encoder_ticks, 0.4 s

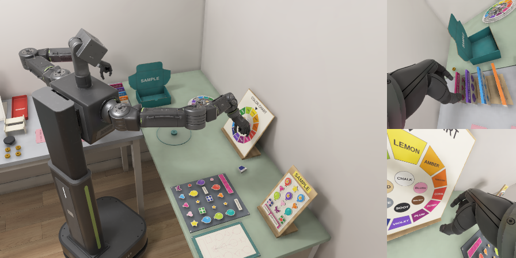R joints 100 58 -116 70 63 -78 99, 573 -529 137, 0 -1 -100, 18 -98 1, 32, tips 12 9 105, 13 70 106, 5 37 62, -8 34 56, -18 33 50. L joints 98 92 -96 137 64 -66 50, 416 322 198, 0 0 -100, -100 0 0, 23, tips 12 -14 105, 12 -64 106, 5 -36 62, -9 -34 55, -18 -33 50. Torso joints 730. Base. Camera -671 -1136 1265, 62 46 -64, 62 -78 5
3182,2703,725,2845,2762,1166,3173,32,12,9,105,13,70,106,5,37,62,-8,34,56,-18,33,50,3166,3096,957,3603,2774,1295,2620,23,12,-14,105,12,-64,106,5,-36,62,-9,-34,55,-18,-33,50,730,0,0,2048

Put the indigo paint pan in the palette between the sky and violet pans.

3118,2801,715,2855,2754,1157,3310,33,12,8,105,13,70,106,5,37,62,-8,34,56,-17,33,49,3166,3095,957,3602,2774,1295,2620,24,12,-14,105,12,-64,106,5,-37,62,-9,-34,55,-18,-33,50,730,0,0,2048
